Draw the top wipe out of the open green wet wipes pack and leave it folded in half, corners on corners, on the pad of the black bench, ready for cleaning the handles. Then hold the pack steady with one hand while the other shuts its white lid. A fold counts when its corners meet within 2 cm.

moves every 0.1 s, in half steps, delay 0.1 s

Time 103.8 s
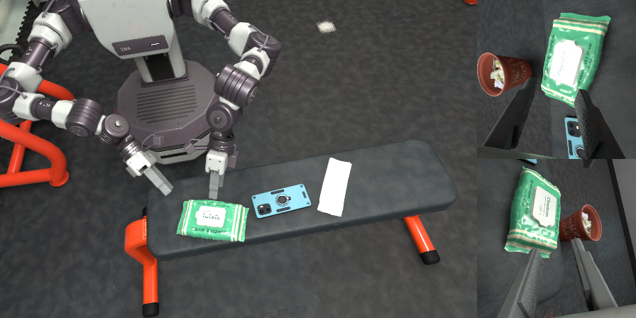C558 R438697347561557445517423439042e334647396 L472693345482586453516550585050e504647430

R458456518 L515480509
R470464513 Le507482505
R485480510 L500498503e502482503
R494492505 L500498503e500490500
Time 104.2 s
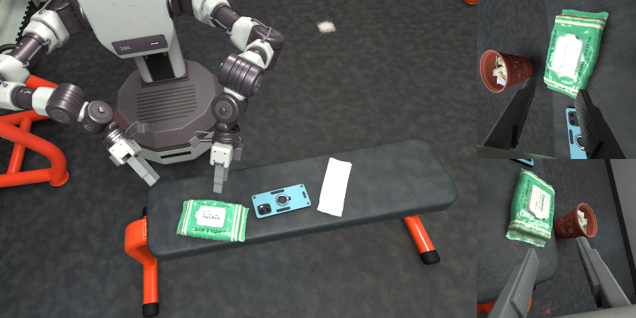C558 R430688350561557445517423438050e326640398 L474689346482586453516550585050e506643432

Le500496500
hold
hold
R498500501
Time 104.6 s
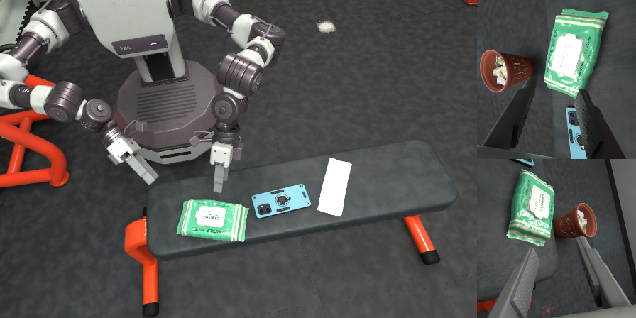C558 R430688351561557445517423438050e325639398 L474689346482586453516550585050e507641433

hold
hold
hold
hold
